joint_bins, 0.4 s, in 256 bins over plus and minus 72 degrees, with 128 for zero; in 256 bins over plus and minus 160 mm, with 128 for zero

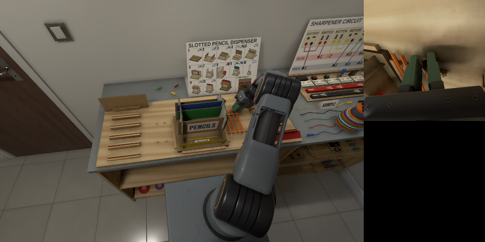R joints 32 63 68 24 64 -45, 546 -222 44, 0 43 -90, -1 -90 -43, 13. Torso joints 585. Base. Head -8 55. Camera 12 156 753, 57 -8 -82, -14 -99 0

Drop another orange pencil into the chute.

128 129 128 128 127 128 34 128 128 128 128 128 128
